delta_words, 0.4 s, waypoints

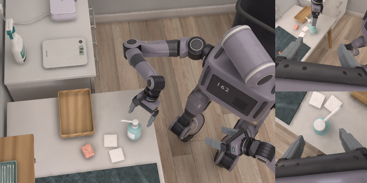R 100 1559 723, -26 91 -33, -78 1 63, 94. L 388 1380 566, -65 56 51, 74 32 59, 94. Camera 1706, 5 88 48, 100 -6 0

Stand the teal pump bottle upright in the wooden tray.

R left 21 down 69 near 24 tipaway 0 L right 0
